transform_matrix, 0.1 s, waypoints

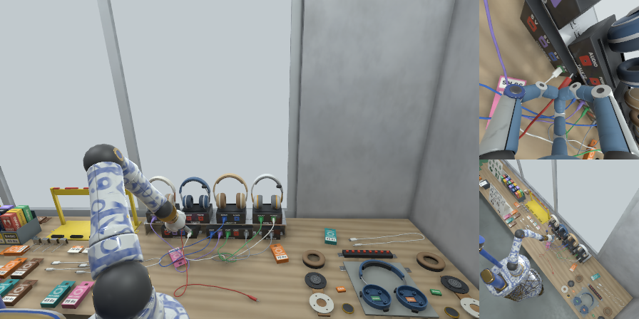R 647 78 116, 63 -3 -77, 34 -88 32, 1, tips 0 -9 132, 5 3 130, -8 6 132. Base. Camera -318 -284 784, 94 8 -33, 7 -100 -4
matrix: 0.692 0.345 0.634 0.647 0.469 -0.883 -0.031 0.078 0.549 0.319 -0.772 0.116; gripper: 0.001; thumb: 0.000 -0.009 0.132; index: 0.005 0.003 0.130; middle: -0.008 0.006 0.132
base: 0.000 0.000 0.000

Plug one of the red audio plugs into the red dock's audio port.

matrix: 0.703 0.295 0.647 0.674 0.444 -0.893 -0.075 0.073 0.556 0.340 -0.759 0.109; gripper: 0.000; thumb: 0.000 -0.005 0.130; index: 0.003 0.002 0.128; middle: -0.003 0.002 0.128
